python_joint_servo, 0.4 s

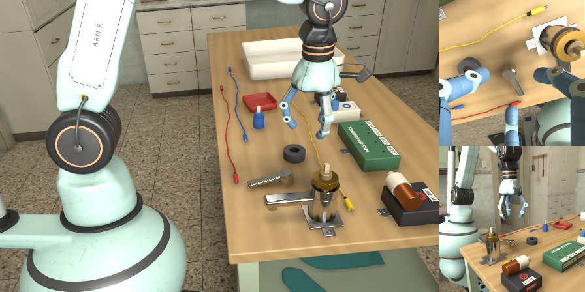R joints 78 15 105 11 59 137, 95 -441 172, 0 0 -100, -75 66 0, 62, tips 0 -39 147, 33 19 147, -34 19 147. Torso joints 246. Base. Camera -596 -329 562, 84 11 -54, 9 -99 -7
arm.servo_j([1.361, 0.261, 1.834, 0.191, 1.023, 2.399])
arm.gripper.move(0.062)
arm.move_thumb(0.000, -0.039, 0.147)
arm.move_index(0.033, 0.019, 0.147)
arm.move_middle(-0.034, 0.019, 0.147)
torso.move(0.246)
base.move(0.000, 0.000, 0.000)

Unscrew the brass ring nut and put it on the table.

arm.servo_j([1.525, 0.293, 1.842, 0.188, 1.017, 2.744])
arm.move_index(0.033, 0.020, 0.147)
